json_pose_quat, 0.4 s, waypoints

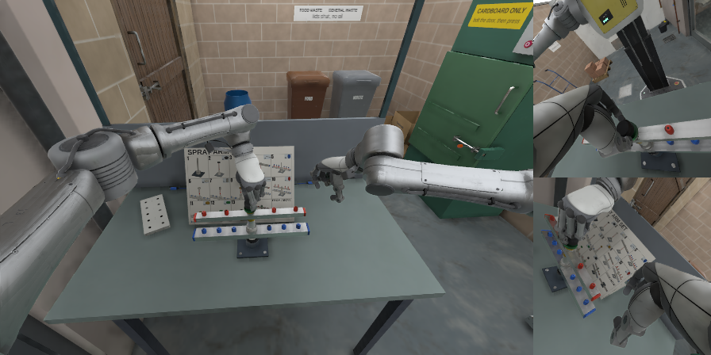R 627 -212 242, 1 1 -100, 88 47 1, 29, tips 15 19 122, 17 81 123, 7 47 80, -11 43 71. L 634 13 210, 0 -1 -100, 91 42 0, 17, tips 15 -27 134, 17 -72 135, 7 -49 68, -11 -46 60. Base. Head -4 37. Camera 144 -9 672, 80 -5 -60, -6 -100 0
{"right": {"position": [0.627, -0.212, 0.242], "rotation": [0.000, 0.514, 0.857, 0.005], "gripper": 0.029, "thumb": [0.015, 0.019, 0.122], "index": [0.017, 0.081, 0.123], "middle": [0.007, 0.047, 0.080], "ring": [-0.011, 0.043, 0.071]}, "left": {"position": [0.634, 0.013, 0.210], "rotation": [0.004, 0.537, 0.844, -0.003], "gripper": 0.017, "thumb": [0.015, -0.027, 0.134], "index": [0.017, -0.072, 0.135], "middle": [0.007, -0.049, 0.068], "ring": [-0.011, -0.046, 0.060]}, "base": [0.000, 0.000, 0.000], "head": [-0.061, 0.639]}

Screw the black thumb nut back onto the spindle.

{"right": {"position": [0.626, -0.211, 0.243], "rotation": [0.001, 0.514, 0.858, 0.004], "middle": [0.007, 0.047, 0.079]}, "left": {"position": [0.633, 0.014, 0.210], "rotation": [-0.001, 0.565, 0.825, 0.002], "gripper": 0.019, "thumb": [0.015, -0.027, 0.133], "index": [0.017, -0.075, 0.135]}, "base": [-0.001, -0.001, 0.000]}
